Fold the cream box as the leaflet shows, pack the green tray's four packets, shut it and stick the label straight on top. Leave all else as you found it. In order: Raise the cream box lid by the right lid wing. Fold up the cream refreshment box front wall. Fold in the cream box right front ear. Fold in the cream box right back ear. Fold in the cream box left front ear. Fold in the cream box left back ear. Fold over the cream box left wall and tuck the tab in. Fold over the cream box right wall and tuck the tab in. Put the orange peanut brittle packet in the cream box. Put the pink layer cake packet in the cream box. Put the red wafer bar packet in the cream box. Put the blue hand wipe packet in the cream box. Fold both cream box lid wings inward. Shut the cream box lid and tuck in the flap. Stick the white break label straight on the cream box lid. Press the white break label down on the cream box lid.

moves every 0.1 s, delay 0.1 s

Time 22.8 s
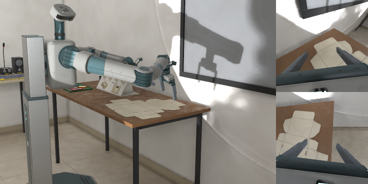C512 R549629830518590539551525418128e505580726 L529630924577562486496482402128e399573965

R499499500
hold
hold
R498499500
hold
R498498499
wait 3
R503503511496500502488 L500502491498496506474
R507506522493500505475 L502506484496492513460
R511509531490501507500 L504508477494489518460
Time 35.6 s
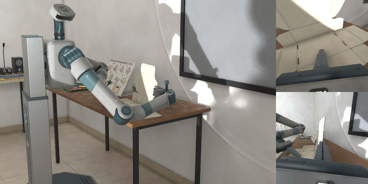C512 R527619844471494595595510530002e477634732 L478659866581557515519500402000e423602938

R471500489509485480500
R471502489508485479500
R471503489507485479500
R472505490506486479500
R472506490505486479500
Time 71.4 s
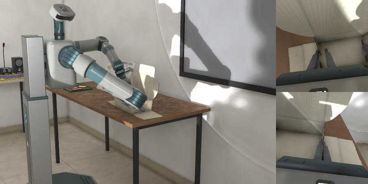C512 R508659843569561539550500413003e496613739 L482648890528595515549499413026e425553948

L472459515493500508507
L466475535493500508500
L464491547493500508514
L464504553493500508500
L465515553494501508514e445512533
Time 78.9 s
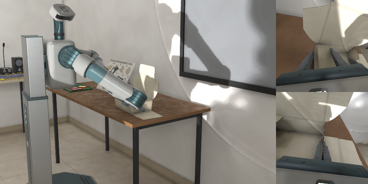C512 R508659843570560539549500413003e496613740 L487643893576563515546464419066e403580961

L503525504520496496500
L500524505517498501488
L497521507515499505500
L496520506513500507490
L496515508512500507485e513500490
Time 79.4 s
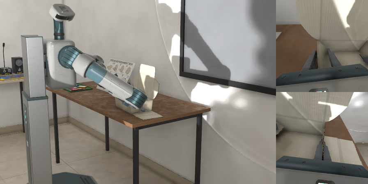C512 R508659843571559539548500412003e496613740 L487651896577554534549484414039e414590952

L496514507510500508490
L496513507508500507490
L496510507507500506470
R497507501 L496508506
L498506503
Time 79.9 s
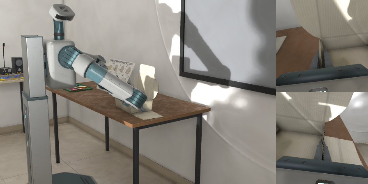C512 R508659843570560539548500412003e496614740 L486653898573555540549498413014e418589949

L499504502
L499503501
hold
hold
L500502500
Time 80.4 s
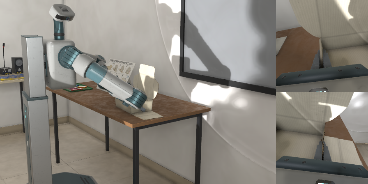C512 R508659842570560539549500413003e496613739 L486654898573555540548499413009e418589949

hold
hold
hold
hold
hold
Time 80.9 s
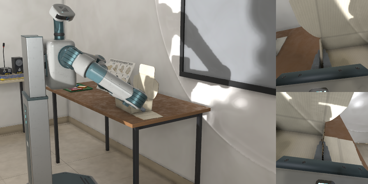C512 R509659842570560539549500413003e496613739 L486654898573555540549500413008e418589949

R496504501499499502522 L500509500500499501509
R496501501 L500516500
R496500501 L500521500e501511495
R498499501 L499525501501499501509e502512494
R499498501 L500526501
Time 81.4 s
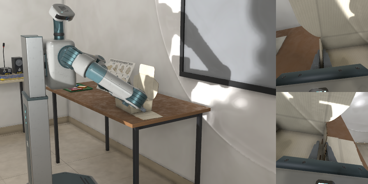C512 R508659843569561539549500413025e496613739 L486655898572557540549499413010e418590949

R498496502 L500524503
R492484508 L501521504
R484470515499500501500
R480456516497500506500e514486533 L502517506
R481449511494499511500e519473532 L503516506506498492500
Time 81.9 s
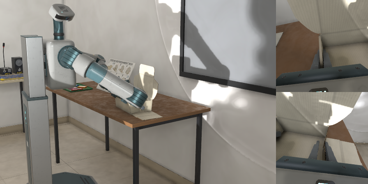C512 R505653845568562539549500413025e497613743 L485658897569563536548498412010e418589949

R489448498492499516500e522460518 L503517507
R497452485491499519500
R509467469490499521500
R519483458489499522513
R525496451489499522500 L503516507
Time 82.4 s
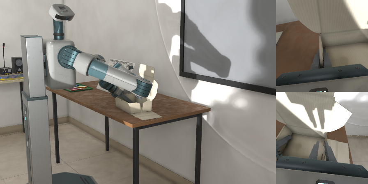C512 R502636841552579532550502414025e504599747 L485658897568564536548498412010e418589949

R528503450490500522526
R527512451490500522500
R526520455490500522513 L503515507
R524530459490499522500e493490472 L503510507
R522537463490499522503 L503504507
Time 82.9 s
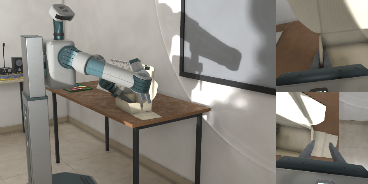C512 R513640822525595519550504414064e503589727 L485658897568564536548498412010e418589950

R521542465490499521500 L503503507
R518541468491499520500
R512529476493500514500
R506516486496500508500
hold
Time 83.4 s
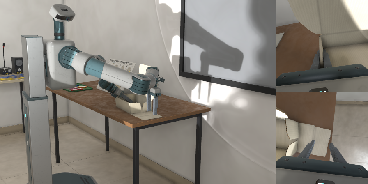C512 R521655809498600507550507414067e501590722 L485657897570561537548498413010e418589949

hold
hold
hold
hold
R500500501
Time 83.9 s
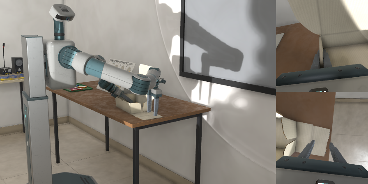C512 R521655808496600506550507413067e501590722 L485657897570561538549499413010e418589949

hold
R501501501
hold
R500500501
hold
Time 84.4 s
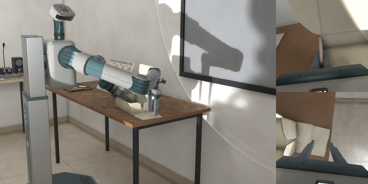C512 R521656808497600506550507413067e501590722 L485657897570561538549499413010e418589949

hold
L501514505
L501519505
L501520505
L501519505
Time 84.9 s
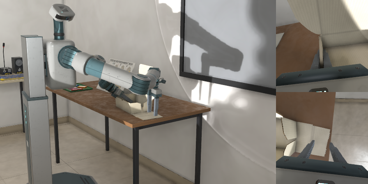C512 R521655808497600506550507413067e501590723 L485658897569562538549499413010e418590949

hold
L502517506
hold
hold
hold
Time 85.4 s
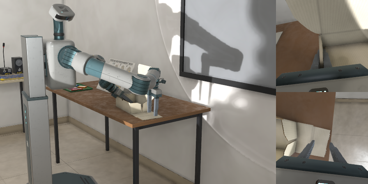C512 R521656808497600506550507413067e501590723 L485658897568563536548498412010e417589950

R499508502 L502508507507498492490e505514490
R499516503 L502502507e505510492
R498519504 L502501507e504510493
R497515505 Le503510493
R495508507 L501504505505499494500
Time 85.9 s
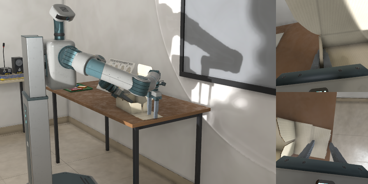C512 R521660809496600506550507413067e501592723 L485657897569562538548499412009e418589949

R494503509
R493501511
R493500512 L501506505
R492499512
R492498512
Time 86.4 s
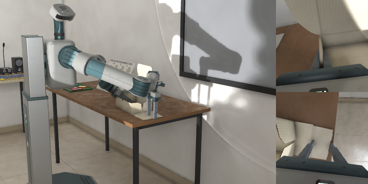C512 R520661811498600505549505413069e501593725 L485657897570561538548500412009e418589949

R493496510
R493495509
R494492509
R493490509
R493487510
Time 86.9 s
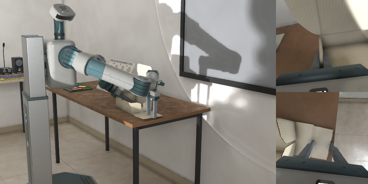C512 R520660812498600504549504413069e501593727 L485657898570561538548500412009e418589950

R492483512
R489476517506499503500
R486469522509499505500
R481467530512499507500
R479469533513499508500
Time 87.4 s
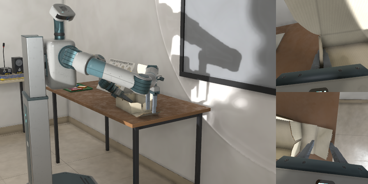C512 R518651814497600507548508413069e503590727 L485657898569562538548500412009e417588950

R488481517514499509500
R504490491514499509466
R515498473513500508500
R518501467512500506460
R518502468510500505467
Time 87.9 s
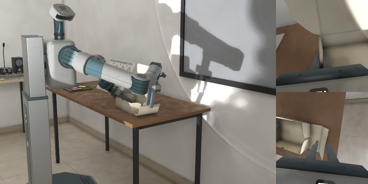C512 R517645815486596524547527416019e501589721 L485657898570560538548500412009e418589949

R518505468509500505500
R520514463509500505500
R521525460510500505500
R517536468507500504500e486508481
R511541478502500501500
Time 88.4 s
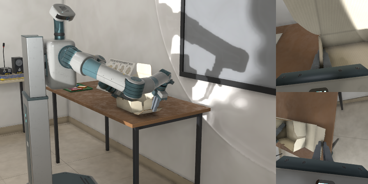C512 R523650805477588541544547424011e493591707 L487657895572559536547496412009e418590949

R506532488
hold
hold
hold
hold
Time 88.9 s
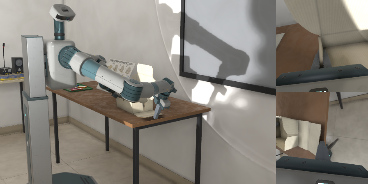C512 R526660800477588542544548424000e490594705 L486657897570560539550499413009e419590948

R499499501500500500500 L499500501500500500500
hold
hold
L499499501
hold
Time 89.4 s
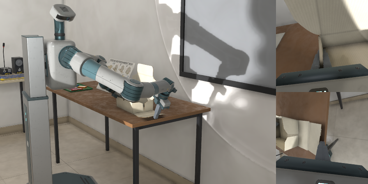C512 R526660801477588541544548424000e490594705 L486657897569561539550499414009e419590948

hold
R498500505
R497501511499501500500
R496497514 L499501501499500500500
R495490517500501499500 L499502500499500501500
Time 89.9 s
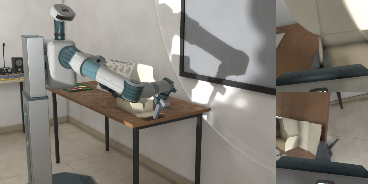C512 R525660802477588541543547423000e491594705 L486657897569561540550499414009e419590948

R492473524502502496500 L500503499498500501500
R489458531504504493500 L501504497498501501500
R487455534505505492500
R488459532505505491500
R488466531505505492500
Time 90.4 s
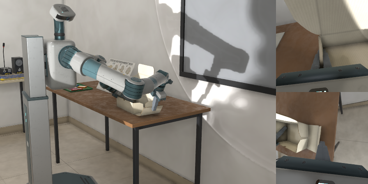C512 R522648812485588545543546423000e492592707 L486658897568562539551499414009e419590948

R489469531506505492500
R489469533507506490500
R489470535508507488500
R487474541509509485500
R486481545510510484510
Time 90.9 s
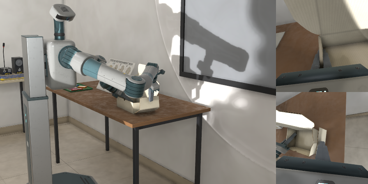C512 R518636824501585552544546423000e494590708 L486658897567562540552499414009e419590948

R485491547510510483500
R487502545510510483537e503528526
R491510536508510483500
R495515527507509483532
R498519521505509482500
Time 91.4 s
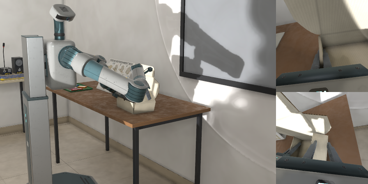C512 R514634841528575560543546422061e495598717 L486658897567563539551500414009e419590948

R500521518503508482500
R502522516501508480500
R504523513499507479494
R505525509497507478500
R505526505496506478493
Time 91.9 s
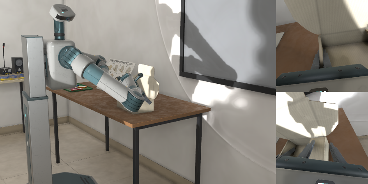C512 R514643848552562558546537419066e491614725 L486658897567563539551500414009e419590948

R505524501493505481500
R505522497490503486488e494515515
R504519494488501490500e499506513
R504517492487501492486e502501510
R504513492488500493500 L499503500499500500500
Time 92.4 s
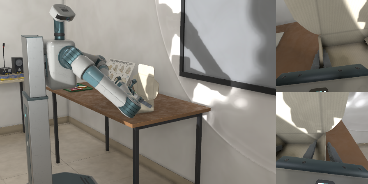C512 R516652848567555550549517414035e487623732 L486658897567563539550499414009e419589948

R504510492488500494487
R505508491490501495500
R504507492492501496490
R504505493494501498479
R503502496
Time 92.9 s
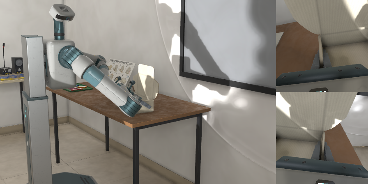C512 R517654846572556542549502413010e488623735 L486658897567563538550499413009e419589948

R502501497
R502500498
hold
hold
hold
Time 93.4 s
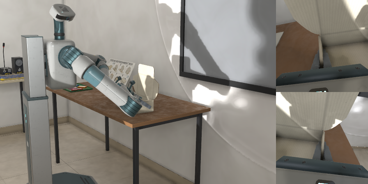C512 R518654845572556541550500413008e488623736 L486658897567564538550499413009e419589948

hold
R500507499500501500509
R500513500
R500519500
R500522500500501500509
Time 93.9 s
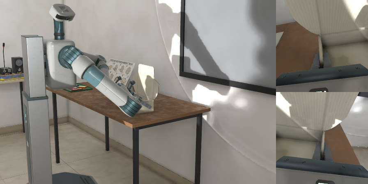C512 R518654845572556541549500413010e488623735 L486658897567564538550499414009e419589948

R500524500
R501521500
hold
R503517501
hold
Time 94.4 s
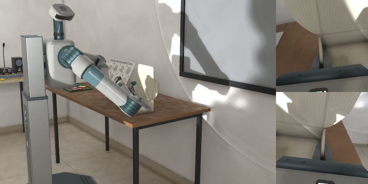C512 R517658845568562539550500413010e488623736 L486658897567564538550499414009e419589948

R503516501e491511495
hold
hold
hold
R503516501504501493500
hold
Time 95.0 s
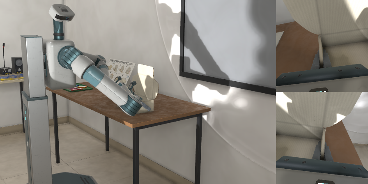C512 R517658845568562539550500413010e489622736 L486658897567564539551499414009e419589948

hold
hold
hold
R503506501504501493516 L500500501500500498517
R503496501 L500498500
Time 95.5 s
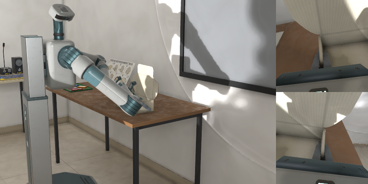C512 R517658845568562539550500413010e489622737 L486658897566564539551499414009e419589948

R502488501504501493500 L501491500501501498500
R500479499503501494500 L500482500501502499500e502486503
R491467495499501502500 L494467497500502502500e503474506
R481456489494501510500 L486454492497501506500e503465508
R473450485491500516500 L478449487493501512500e502458508
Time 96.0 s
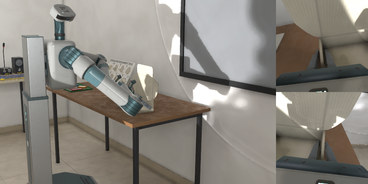C512 R517653845569561539549500413026e490622737 L486654897567564538549500413026e419586949

R471451484489499519500 L473449487491501517500
R476462487488493517500 L468452495493503516500
R483474491489486513500 L464457507495506513500
R489484494490481510500 L463471527498509510500
R492488496491478509500 L466484546499510509500e428471546
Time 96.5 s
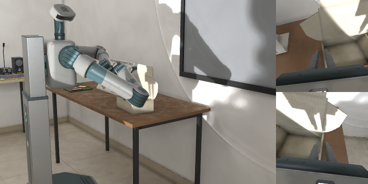C512 R508637840552579533554499416026e498610742 L476634894556578530547501411026e417569955

R493490497491478509500e510471486 L469494559499511508500e413477546
R493491498491478509514 L471499565499510508500
R494490497491478508500 L471500566499510508500
R494490497492477508522 L471501566499510508500
R495490496492478508500 L472500566499511507500
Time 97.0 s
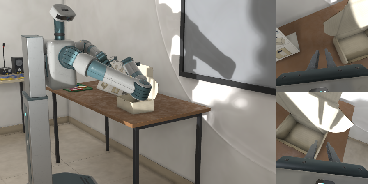C512 R505633839532588535577498436040e502599737 L463630916550584521533504406026e384560972

R495490497492478509517e505487499 L472500566499511507503e418492510
R495490497491478509500e508483506 L473501566499511507500e427493506
R496490498491478509507 L473500567500510507509
R497490498491478508500 L473501566500510507500
R498489499492478508500 L472500566500510507508
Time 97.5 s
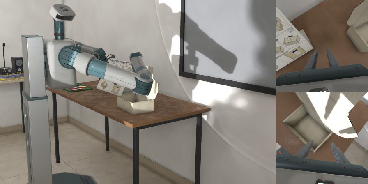C512 R503629838511595531593502463080e505592737 L453631943543589513518505402038e351557976

R499489499492478508500 L472500566500511508500
R499489499492479508500 L472501566500511508508
R499492499494485506500 L473500566500511508500
L473501566500510507508
L472500566500510507500e491498497
